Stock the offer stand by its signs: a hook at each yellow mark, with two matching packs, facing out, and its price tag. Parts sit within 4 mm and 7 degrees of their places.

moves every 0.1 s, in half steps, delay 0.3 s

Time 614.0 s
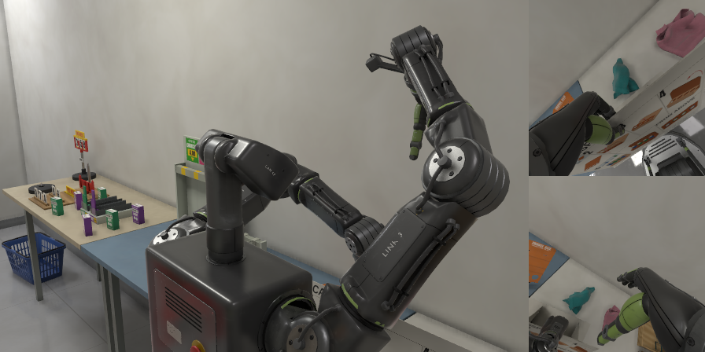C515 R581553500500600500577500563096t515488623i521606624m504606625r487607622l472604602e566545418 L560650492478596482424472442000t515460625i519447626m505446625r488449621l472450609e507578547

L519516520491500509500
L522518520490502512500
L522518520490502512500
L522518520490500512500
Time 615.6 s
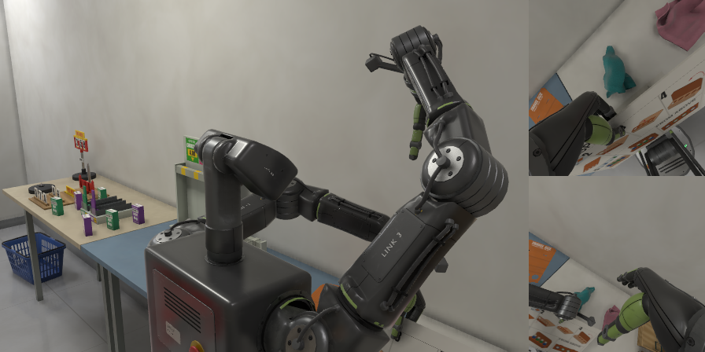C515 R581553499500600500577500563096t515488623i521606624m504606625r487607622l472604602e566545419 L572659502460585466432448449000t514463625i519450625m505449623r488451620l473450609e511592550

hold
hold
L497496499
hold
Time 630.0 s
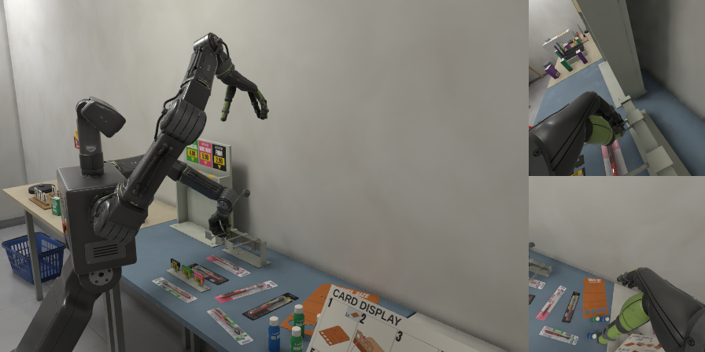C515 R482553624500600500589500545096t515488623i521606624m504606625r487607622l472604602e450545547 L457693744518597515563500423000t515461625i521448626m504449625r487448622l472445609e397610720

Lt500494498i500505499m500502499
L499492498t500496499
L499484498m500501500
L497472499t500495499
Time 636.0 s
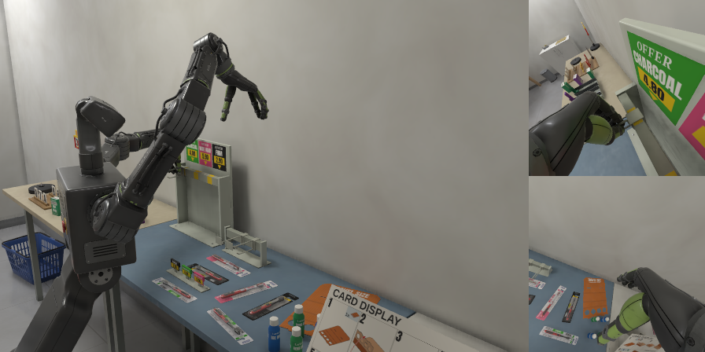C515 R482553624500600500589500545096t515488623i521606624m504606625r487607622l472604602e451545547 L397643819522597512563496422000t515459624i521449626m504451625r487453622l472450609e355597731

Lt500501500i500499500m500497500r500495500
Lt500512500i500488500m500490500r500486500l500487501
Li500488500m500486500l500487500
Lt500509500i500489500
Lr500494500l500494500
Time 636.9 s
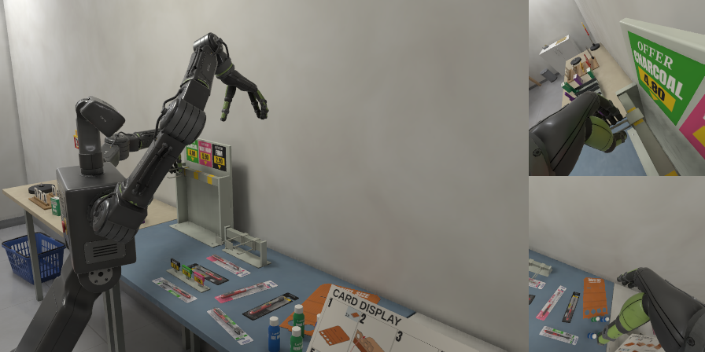C515 R482553624500600500589500545096t515488623i521606624m504606625r487607622l472604602e451545547 L397643819522597512563496422020t515471624i521436626m504436625r487436622l472434609e355597731

L498490496
L498480496
L500468496e506484495
L500458496
L508450485503498501500
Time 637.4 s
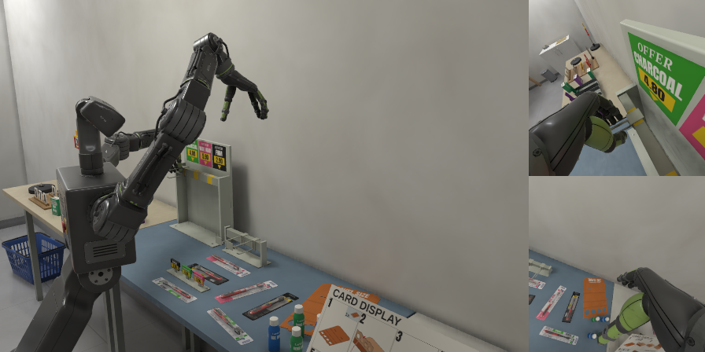C515 R482553624500600500589500545096t515488623i521606624m504606625r487607622l472604602e451545547 L397642819522597512563496422020t515471624i521435626m504436625r487435622l472433609e355597731

L522448464504496503500
L536462443501494506500
L544490428496496506500
L552514416492498506500e503492496
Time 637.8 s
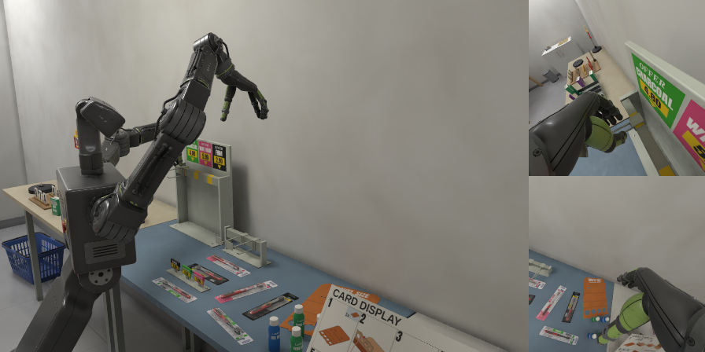C515 R482553624500600500589500545096t515488623i521606624m504606625r487607622l472604602e451545547 L399633817521597514564497423021t515471624i521435626m504436625r487435622l472433609e356593731

L552532409490500507500e508494498
L557540404492502506500
L561548400492504506500
L567552401494506505500
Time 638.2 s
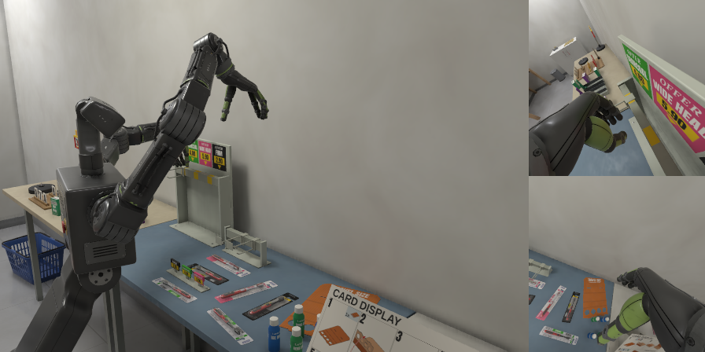C515 R482553624500600500589500545096t515488623i521606624m504606625r487607622l472604602e451545547 L409633802516598511566498425021t515471624i521435626m504436625r487435622l472433609e356591730

L570556404496506504500e546500497
L572558408498504505500
L576560410500504504500
L577564414502502504500
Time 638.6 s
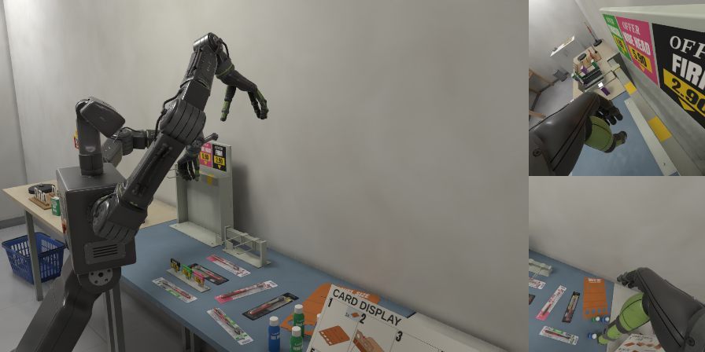C515 R482553624500600500589500545096t515488623i521606624m504606625r487607622l472604602e451545547 L423644781512599507563497423021t515471624i521435626m504436625r487435622l472433609e360592730

L577564416504500503500e588518480
L578564416504500500500e588520474
L577562416505500497500e589526468
L577560416504500494500e585530464
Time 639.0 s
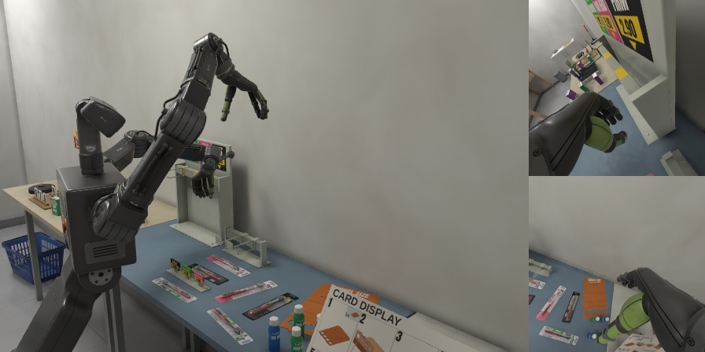C515 R483553624500600500589500545096t515488623i521606624m504606625r487607622l472604602e451545547 L440659762509599508562501422021t515471624i521435626m504436625r487435622l472433609e374593728

L575558417504498491500
L564550427506498490500
L552542438504500491500
L537528454503500492500
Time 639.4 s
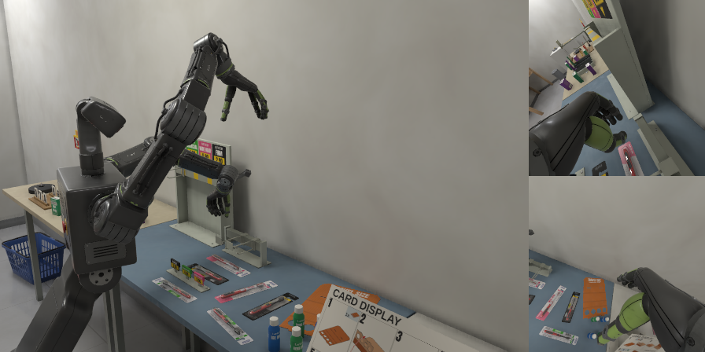C515 R483553624500600500589500545096t515488623i521606624m504606625r487607622l472604602e450545547 L457673744511599511562502422021t515471624i521435626m504436625r487435622l472433609e394599722

L522518469
L510508484501500497500
hold
L499498498
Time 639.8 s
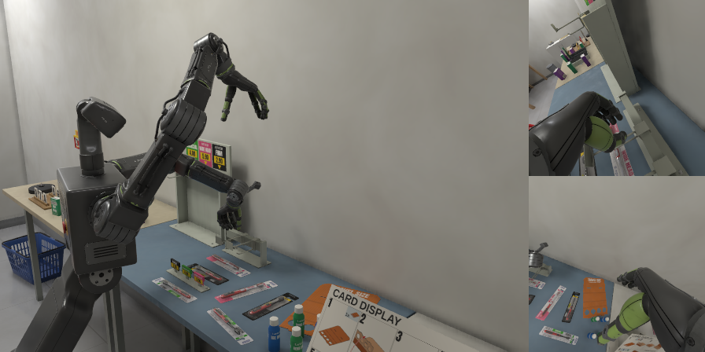C515 R483553624500600500589500545096t515488623i521606624m504606625r487607622l472604602e450545547 L468681732517598515563501422021t515471624i521435626m504436625r487435622l472433609e405605714

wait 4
L498498501
hold
hold
L497498499
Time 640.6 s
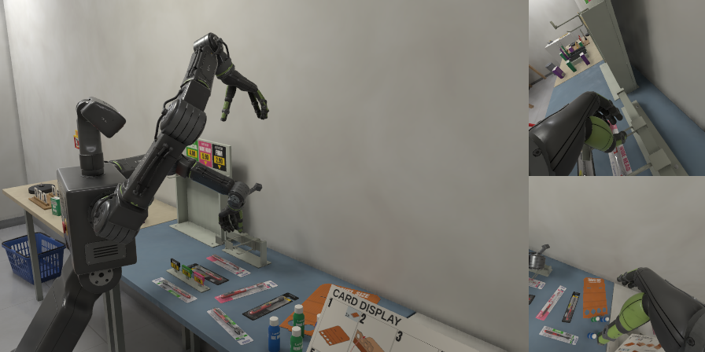C515 R483553624500600500589500545096t515488623i521606624m504606625r487607622l472604602e450545547 L469682731517597515563501422021t515471624i521435626m504436625r487435622l472433609e407607713

hold
L497500499
L497508499
L497518499
L499530498502498499500e511516490
L499538498e514522488
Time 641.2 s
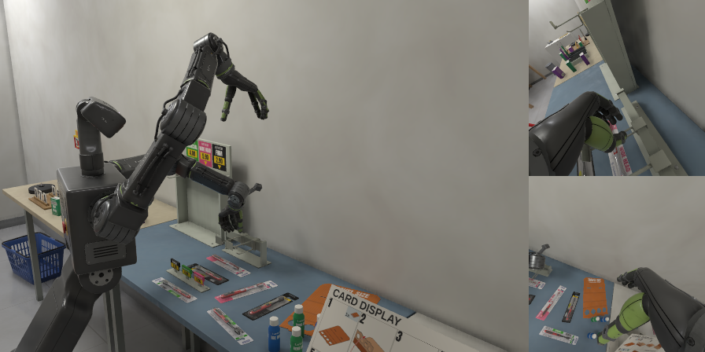C515 R483553624500600500589500545096t515488623i521606624m504606625r487607622l472604602e450545547 L469683731517597515563501422021t515471624i521435626m504436625r487435622l472433609e407607713

L497534499e509518491
L497524499e508518494
L499508498
L496504497
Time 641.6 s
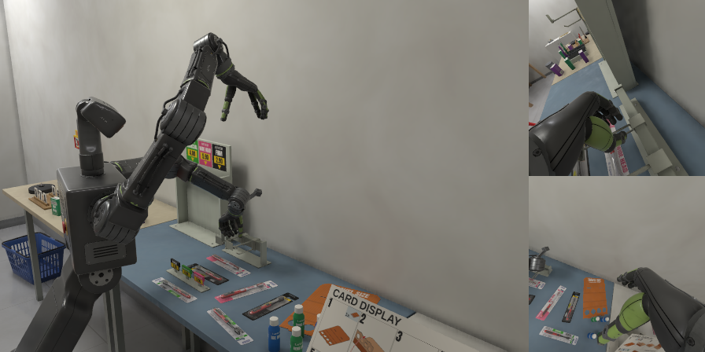C515 R483553624500600500589500545096t515488623i521606624m504606625r487607622l472604602e450545547 L469689731517597516564501423021t515471624i521435626m504436625r487435622l472433609e408610712

hold
hold
Lt500495500i500506500m500505500r500505500l500506500
hold
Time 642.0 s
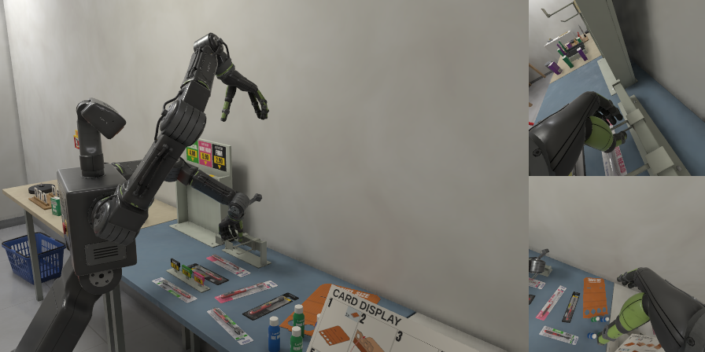C515 R483553624500600500589500545096t515488623i521606624m504606625r487607622l472604602e450546548 L469693731517597516564501423021t515471624i521435626m504436625r487435622l472433609e409612711

Lt500495500i500507499m500505500r500505500l500506500
Lt500496500i500507499m500505500r500505500l500506500
Lt500496500m500505500r500505500l500506500
Lt500496500i500504500m500505500r500505500l500506500
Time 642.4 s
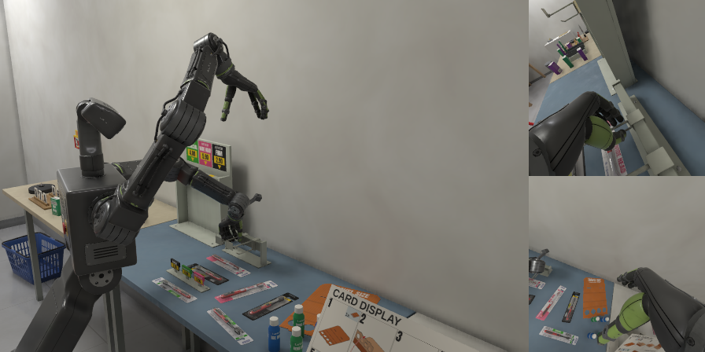C515 R483553624500600500589500545096t515488623i521606624m504606625r487607622l472604602e450546548 L469693731517597516564501423012t515467624i521440626m504440625r487440622l472438610e409612711

Lt500495500i500504500m500505500r500505500l500504500
Lt500495500m500504500r500504500
Lt500495500m500503500
Lt500496498i499502499m500501499r500505500l500505500
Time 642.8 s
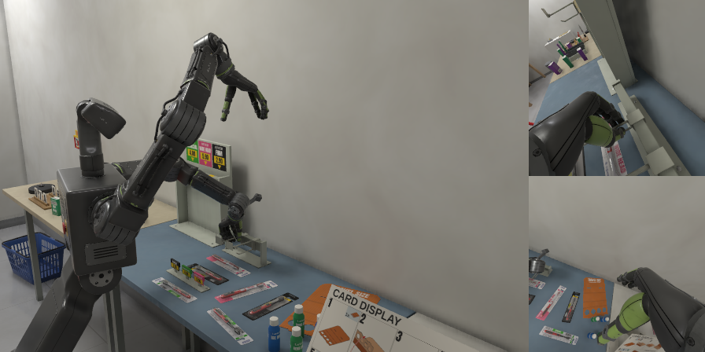C515 R483553624500600500589500545096t515488623i521606624m504606625r487607622l472604602e450546548 L469693731517597516564501423001t515462624i521447625m504446625r487446622l472445610e409612711

Lt501495498i499503499m500501499
Lt501494498i499504499m500502500
Lm500502500
L499496498
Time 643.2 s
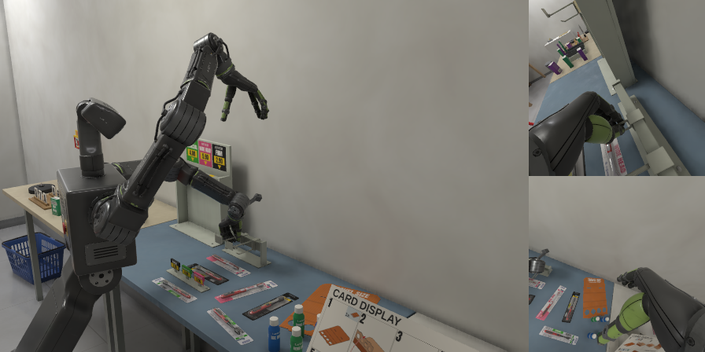C515 R483553624500600500589500545096t515488623i521606624m504606625r487607622l472604602e450546548 L469693731517597516564501423000t515459624i521448625m504449625r487451622l472449610e409612711

L499488498t500496499
L497480499
L497468499
L497458499
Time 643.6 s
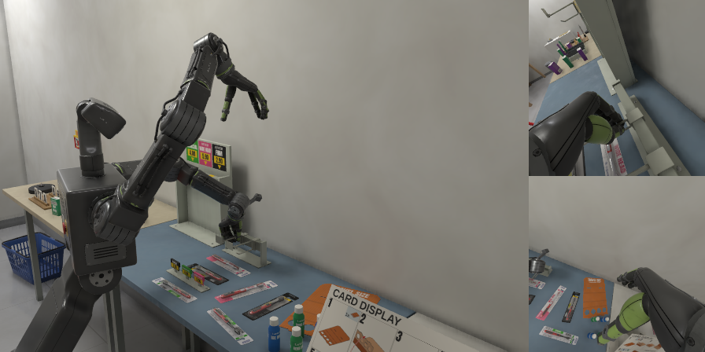C515 R483553624500600500589500545096t515488623i521606624m504606625r487607622l472604602e450546548 L469693731517597516564501423000t515459624i521448626m504451625r487453622l472451610e409612711

L496454500
L493452504499500503500
L479450515496500506500
L461448529496500511500t501494499e470464520
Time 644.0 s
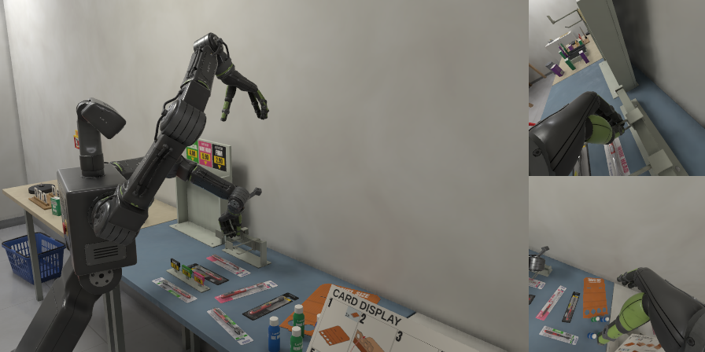C515 R483553624500600500589500545096t515488623i521606624m504606625r487607622l472604602e450546548 L468686731518597516564501423000t515459625i521449626m504451625r487453622l472451610e408609713

L440450541496500513500t501494498i500504499e458464528
L428450548495500516500t501493498e451470532
L420452550493498517500i500505498e440474532
L418452550492496515500e440472528
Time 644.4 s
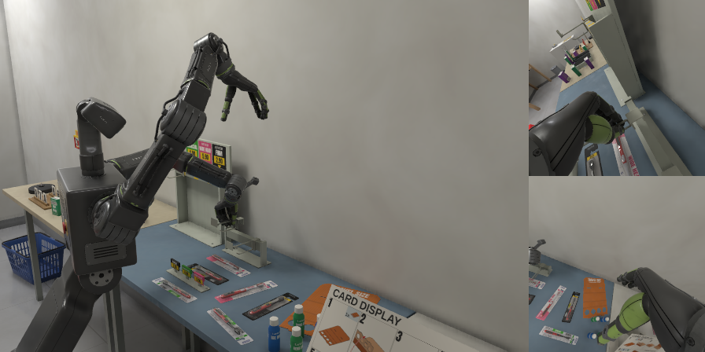C515 R483553624500600500589500545096t515488623i521606624m504606625r487607622l472604602e450545548 L463675736512598514563503423000t515459625i521448626m504451625r487453622l472451610e403603716

L418454550491496513500
L419452552492496511500
L424450554495494507500
L430448560
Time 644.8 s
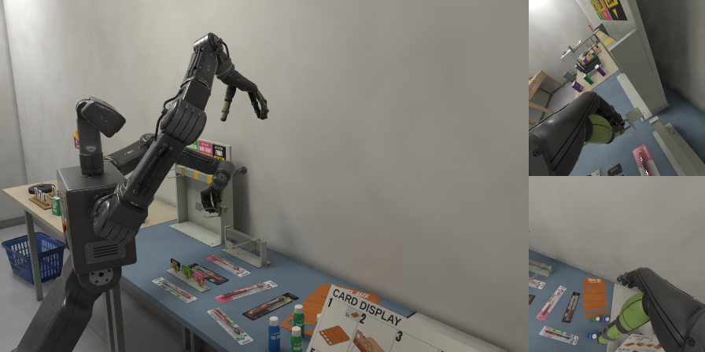C515 R482553624500600500589500545096t515488623i521606624m504606625r487607622l472604602e450545547 L445665747500600508564506424000t515458625i521449626m504451625r487453622l472451610e390596723

L434446565500496500500
L437444566503494496500e442486509
L437444566504494496500e443488507
L439444565505496493500e442492505
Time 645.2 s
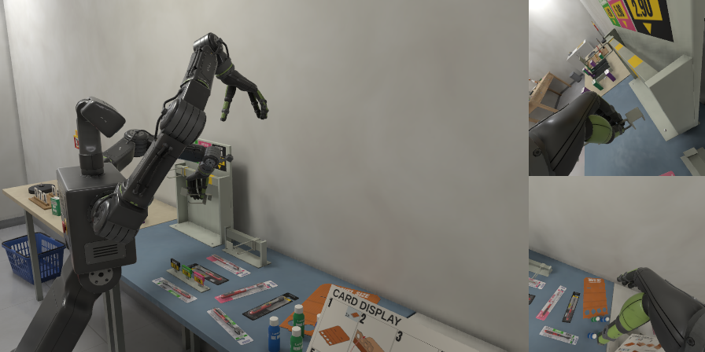C515 R482553624500600500589500545096t515488623i521606624m504606625r487607622l472604602e450545547 L429655760496600504566505425000t515458625i521448626m504451625r487453622l472451610e375592728

L439444566506498490500e444496504
L446446570510498488500e449500501
L460454572513502487500e460504500
L479464569513506487500e475504499
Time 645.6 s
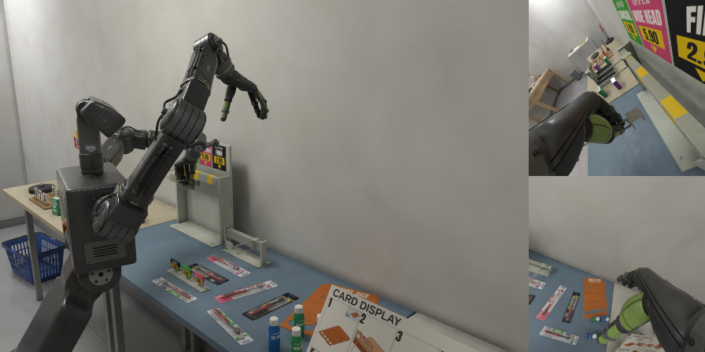C515 R482553624500600500589500545096t515488623i521606624m504606625r487607622l472604602e451545547 L417645773500600506569504428000t515458625i521448626m504451625r487453622l472451610e361590730

L500478558511508490500
L516492541508506494500
L522500525
L515500512
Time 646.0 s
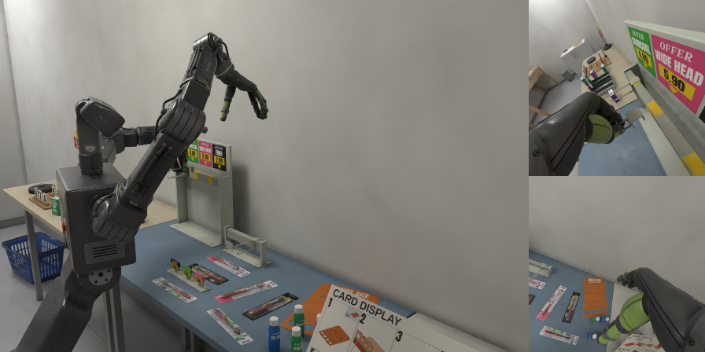C515 R482553624500600500589500545096t515488623i521606624m504606625r487607622l472604602e451545547 L408635792511598514568503427000t515458625i521448626m504451625r487453622l472451610e352591730

L508498503
hold
hold
hold
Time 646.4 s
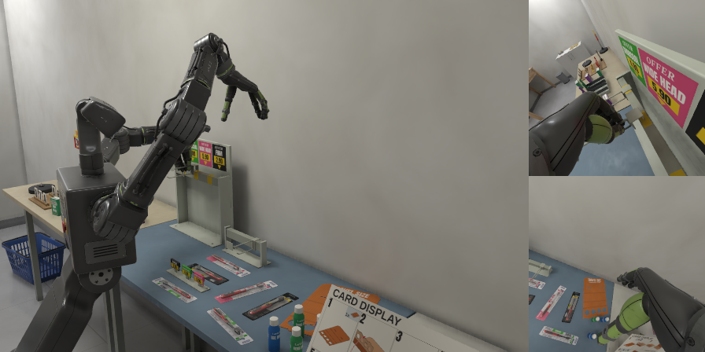C515 R483553624500600500589500545096t515488623i521606624m504606625r487607622l472604602e451545547 L412635797513598516566503425000t515458625i521448626m504451625r487453622l472451610e356591730

hold
hold
hold
L500496496
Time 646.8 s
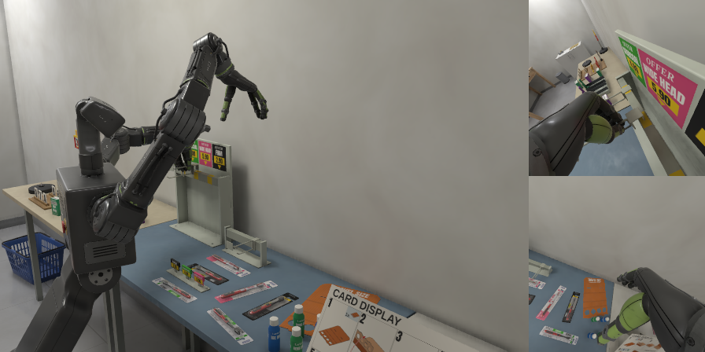C515 R482553624500600500589500545096t515488623i521606624m504606625r487607622l472604602e451545547 L412635797513598516566503425000t515458625i521448626m504451625r487453622l472451610e357590730

hold
hold
hold
L501498497501504497500
L503498501501506497500
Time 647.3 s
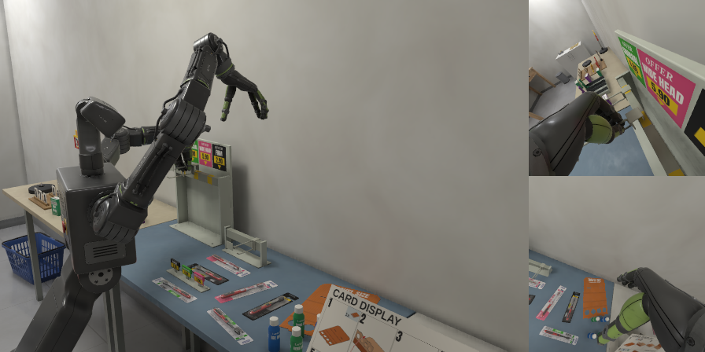C515 R482553624500600500589500545096t515488623i521606624m504606625r487607622l472604602e451545547 L413635797513598516566503425000t515458625i521448626m504451625r487453622l472451610e357590730

L507500505500508496500
L511500508502510495500
L507500505502510495500
L505500502501508497500
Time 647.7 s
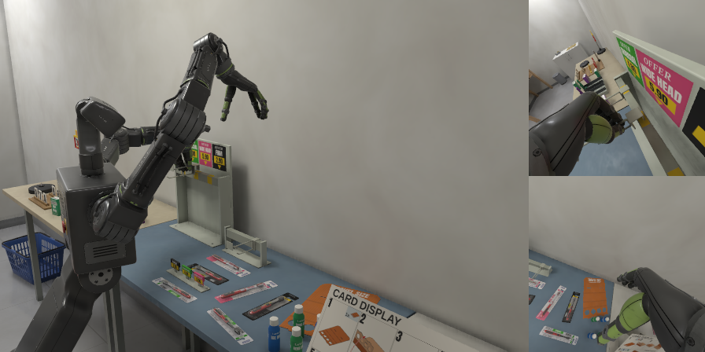C515 R482553624500600500589500545096t515488623i521606624m504606625r487607622l472604602e451545547 L413635798515598516564503423000t515458625i521448626m504451625r487453622l472451610e356591730

L502502499
L499504498
L498512496
L498518496
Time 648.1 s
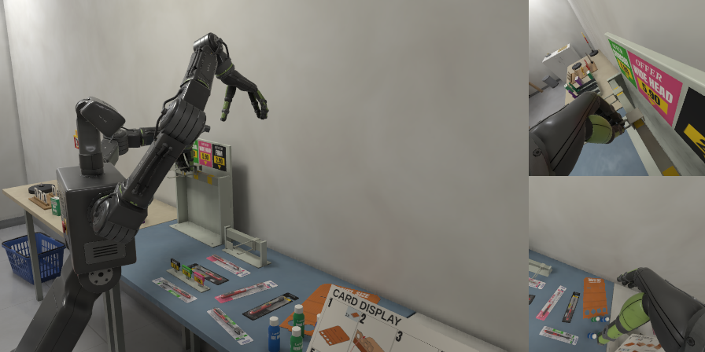C515 R482553624500600500589500545096t515488623i521606624m504606625r487607622l472604602e451545547 L415636799519597515559501419000t515458625i521448626m504451625r487453622l472451610e355592730

L498520496
L498518496
L498512496
L498506496
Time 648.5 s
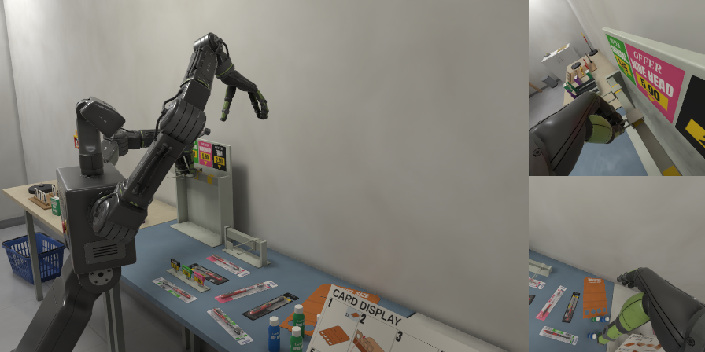C515 R482553624500600500589500545096t515488623i521606624m504606625r487607622l472604602e451545547 L415640799519597515559501419000t515458625i521448626m504451625r487453622l472451610e355593731

hold
hold
hold
L497496499498496496500
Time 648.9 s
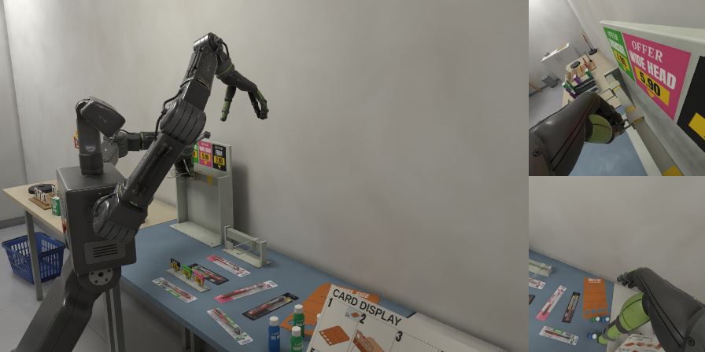C515 R482553624500600500589500545096t515488623i521606624m504606625r487607622l472604602e451545547 L415643799519597515559501419000t515458625i521448626m504451625r487453622l472451610e355594731

L494496501497494495500
L494498501
L496502497
hold
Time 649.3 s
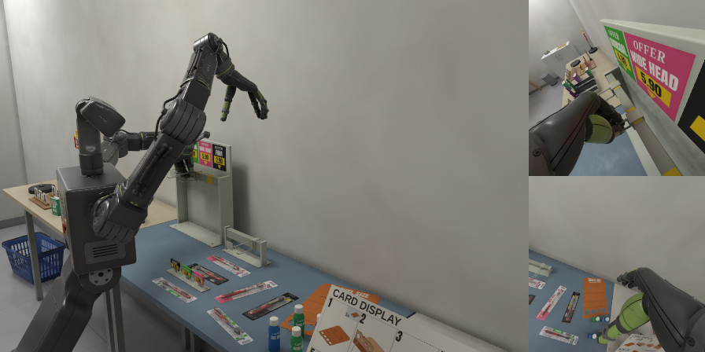C515 R482553624500600500589500545096t515488623i521606624m504606625r487607622l472604602e451545547 L415643800520597515561499420000t515458625i521448626m504451625r487453622l472451610e355594731

hold
Lt501495499i499504499r500496500l500496500
hold
hold
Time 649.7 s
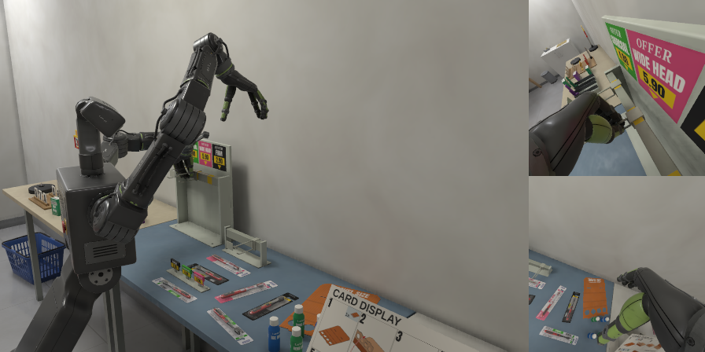C515 R482553624500600500589500545096t515488623i521606624m504606625r487607622l472604602e451545547 L414644800521597515561499421000t515458624i521449626m504451625r487453622l472451610e354595731

L500496496501500502500t501494497i500506498m500502499r500503500l500502500
L502494495502500504500
L502498495
L500502496t501493498
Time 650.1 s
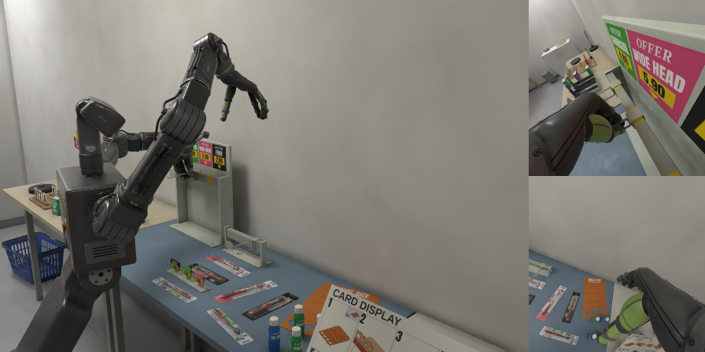C515 R482553624500600500589500545096t515488623i521606624m504606625r487607622l472604602e451545547 L414644800521597515561499421000t515458625i521448626m504451625r487449622l472448610e354595731

L498502496
hold
Lt501495499i499503499m501500500r500496500l500497500
hold
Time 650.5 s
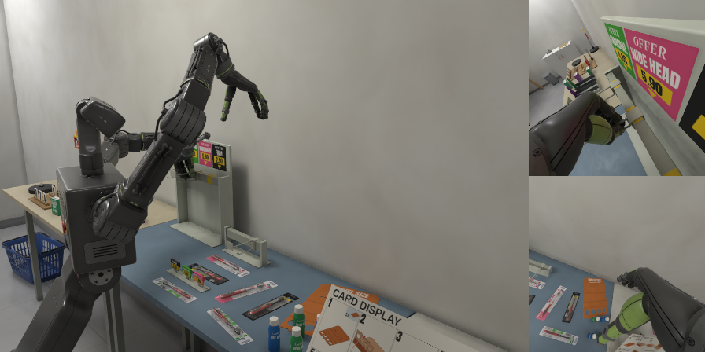C515 R482553624500600500589500545096t515488623i521606624m504606625r487607622l472604602e451545547 L415644799519597515561500421000t515458624i522449626m504451625r487453622l472450610e355595731

Lt501496499i499503499m500499500l500497500
Lt501500499i500499499m500496500r500496500l500495500
Lt500507500i500493500m500492501r500492500l499490500
Lt500512500i500493499m500488500r500487500l500488500
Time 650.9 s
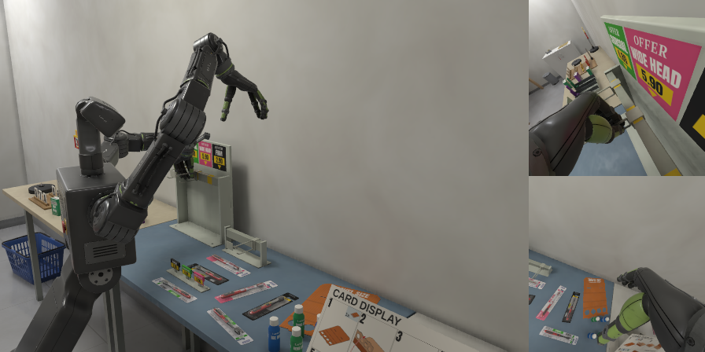C515 R482553624500600500589500545096t515488623i521606624m504606625r487607622l472604602e451545547 L415644799519597515561500421000t515458625i521449626m504450625r487450622l472448610e355595731

Li500489500m500489500l500492500
Ll500495500
hold
hold
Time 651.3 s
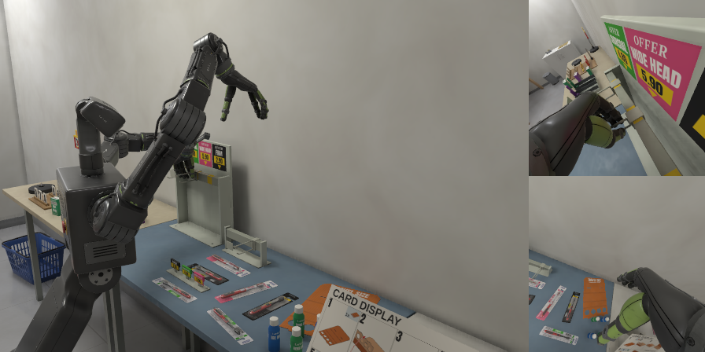C515 R482553624500600500589500545096t515488623i521606624m504606625r487607622l472604602e451545547 L415644799519597515561500421006t515464625i521444625m504442626r487442622l472439610e355595731

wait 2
L498496496
L498486496
L498474496
L500462496
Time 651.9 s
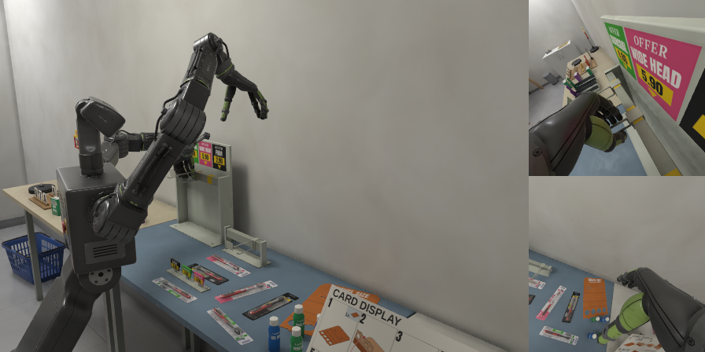C515 R482553624500600500589500545096t515488623i521606624m504606625r487607622l472604602e451545547 L415644799519597515561500421020t515470625i521436625m504436625r487436622l472434610e355595731

L503452492502500504500
L513442478507494510500
L529442456512488514500
L551472427509488518500e559470488
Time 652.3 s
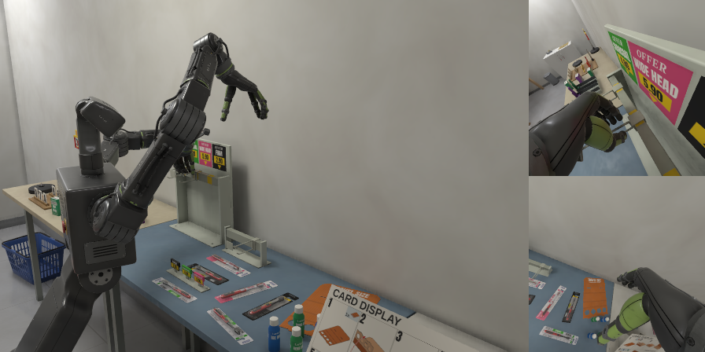C515 R482553624500600500589500545096t515488623i521606624m504606625r487607622l472604602e451545547 L415639799519597515561500421020t515470625i521436625m504436625r487436622l472434610e355594731

L564508405500490518500e571480486
L569538398495494516500e573494485
L568556399491496513500e573508485
L566566404492498511500e577516484
